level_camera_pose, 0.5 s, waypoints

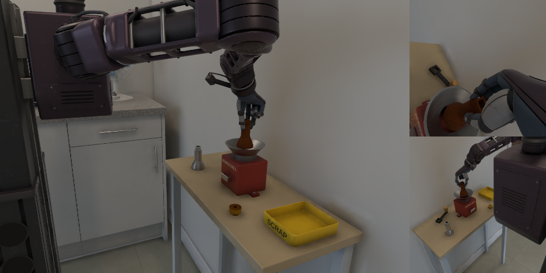R 120 194 791, 0 100 0, 58 0 82, 18, tips 14 24 104, 20 55 105, 5 55 106, -8 34 51, -17 33 47. Base. Camera 386, 0 28 96, 100 -1 0
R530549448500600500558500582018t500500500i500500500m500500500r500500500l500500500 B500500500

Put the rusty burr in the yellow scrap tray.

R533531442500600500561500579003t500520493i499490497m500487494r500501496l500501497
